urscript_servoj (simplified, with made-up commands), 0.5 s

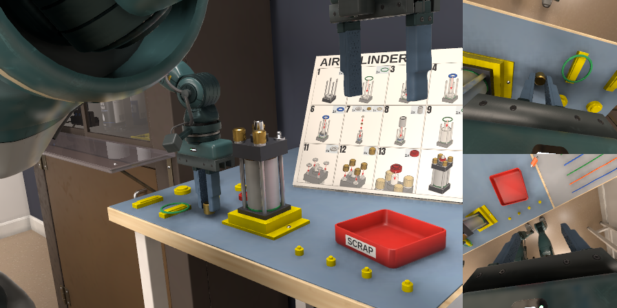R joints 127 61 -115 123 -72 88 -108, 364 -249 250, 1 -1 -100, -24 -97 0, 82. L joints 98 32 -126 105 -91 58 72, 421 146 24, 0 0 -100, 0 100 0, 20. Torso joints 415. Base. Camera -113 -530 310, 65 73 -22, 73 -68 -8
right: servoj([2.2209, 1.0668, -1.9984, 2.1509, -1.2485, 1.5390, -1.8859])
right: rq_move(65)
left: servoj([1.7105, 0.5528, -2.2019, 1.8290, -1.5969, 1.0066, 1.2491])
left: rq_move(208)
set_torso([0.415])
set_base([0.000, 0.000, 0.0000])

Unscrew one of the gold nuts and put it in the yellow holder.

right: servoj([2.2218, 1.0676, -1.9978, 2.1514, -1.2474, 1.5402, -1.8858])
left: servoj([1.6980, 0.5487, -2.2073, 1.8237, -1.6130, 0.9954, 1.2577])
left: rq_move(173)
